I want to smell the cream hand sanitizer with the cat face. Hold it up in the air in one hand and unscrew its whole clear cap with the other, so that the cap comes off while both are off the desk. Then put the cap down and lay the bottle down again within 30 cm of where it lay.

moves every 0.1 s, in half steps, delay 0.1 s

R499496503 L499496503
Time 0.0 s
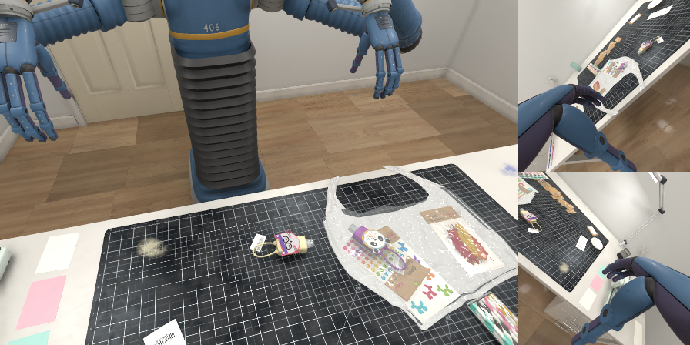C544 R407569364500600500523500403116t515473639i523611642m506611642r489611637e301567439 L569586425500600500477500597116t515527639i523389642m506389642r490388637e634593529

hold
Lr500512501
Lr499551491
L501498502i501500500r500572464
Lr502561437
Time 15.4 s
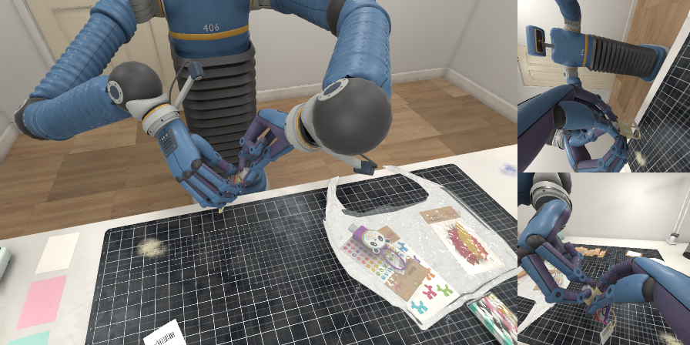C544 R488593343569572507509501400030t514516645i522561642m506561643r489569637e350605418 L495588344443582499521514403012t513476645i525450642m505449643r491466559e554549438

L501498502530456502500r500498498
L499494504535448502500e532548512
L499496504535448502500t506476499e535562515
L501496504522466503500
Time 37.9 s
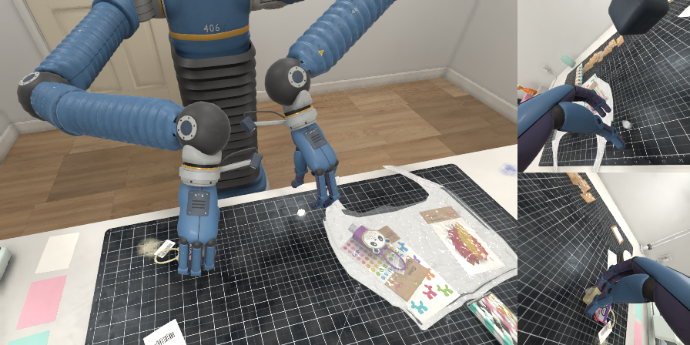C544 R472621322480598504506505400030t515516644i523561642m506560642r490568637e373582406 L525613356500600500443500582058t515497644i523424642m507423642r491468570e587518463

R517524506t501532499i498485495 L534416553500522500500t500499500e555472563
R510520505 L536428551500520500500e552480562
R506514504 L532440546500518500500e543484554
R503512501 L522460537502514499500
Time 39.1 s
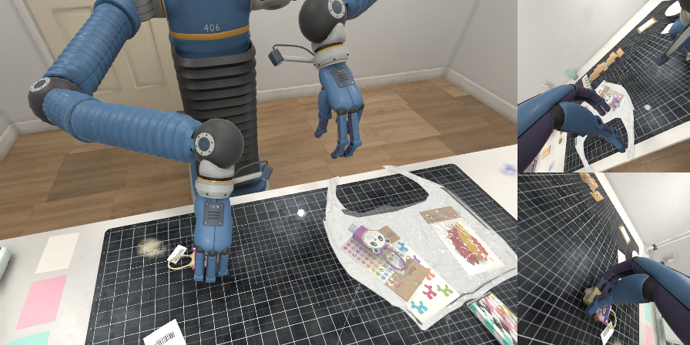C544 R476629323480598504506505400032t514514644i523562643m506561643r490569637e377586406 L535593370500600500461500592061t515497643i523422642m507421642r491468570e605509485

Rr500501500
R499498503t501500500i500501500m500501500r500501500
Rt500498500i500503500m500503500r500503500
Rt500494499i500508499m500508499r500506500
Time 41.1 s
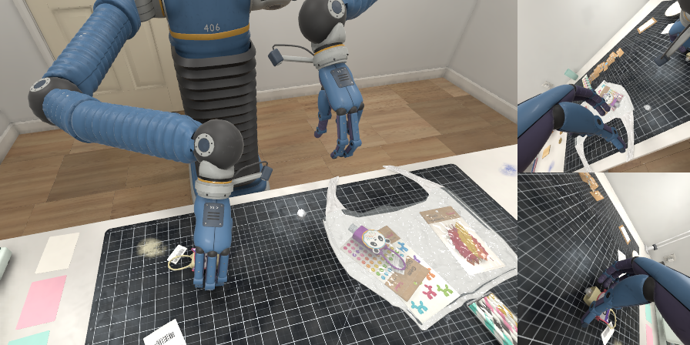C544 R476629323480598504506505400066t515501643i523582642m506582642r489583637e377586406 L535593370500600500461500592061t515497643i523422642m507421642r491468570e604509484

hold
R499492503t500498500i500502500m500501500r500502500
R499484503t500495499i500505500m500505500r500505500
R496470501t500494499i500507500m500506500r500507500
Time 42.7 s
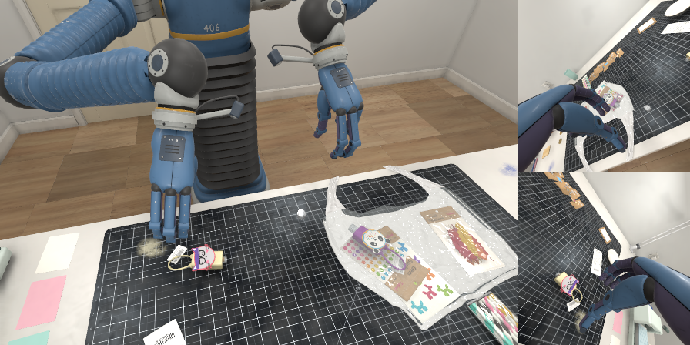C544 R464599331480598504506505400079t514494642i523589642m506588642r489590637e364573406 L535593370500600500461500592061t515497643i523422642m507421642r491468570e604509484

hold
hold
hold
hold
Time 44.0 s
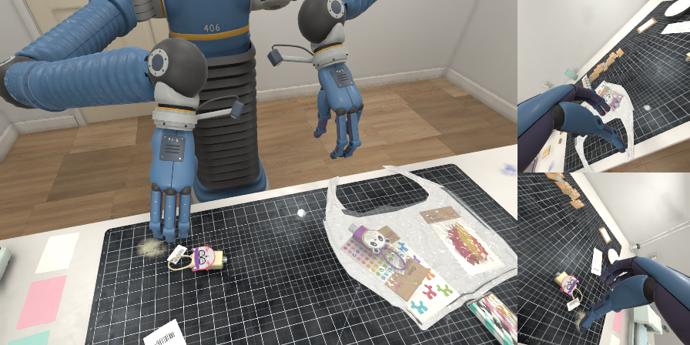C544 R464599331480598504506505400079t514494642i523589642m506588642r489590637e364573406 L535593370500600500461500592061t515497643i523422642m507421642r491468570e604509484

done
